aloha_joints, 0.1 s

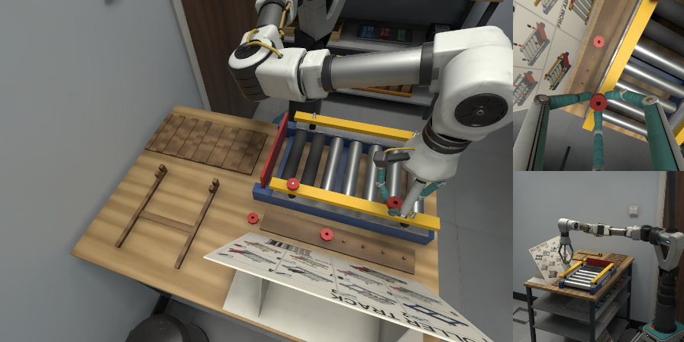R joints 93 58 -68 85 86 -109 -88, 635 -457 162, -1 0 -100, -41 91 0, 25, tips 0 -18 199, 16 9 199, -17 10 199. Torso joints 263. Base. Camera 669 -819 683, -47 33 -82, 65 75 -7
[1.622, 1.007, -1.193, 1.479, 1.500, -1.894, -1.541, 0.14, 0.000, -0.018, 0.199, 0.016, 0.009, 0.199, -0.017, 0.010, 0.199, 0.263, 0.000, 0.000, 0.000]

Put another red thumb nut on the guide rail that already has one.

[1.652, 0.945, -1.222, 1.433, 1.496, -1.889, -2.108, 0.06, 0.000, -0.006, 0.195, -0.001, 0.000, 0.193, 0.001, -0.001, 0.192, 0.263, 0.000, 0.000, 0.000]
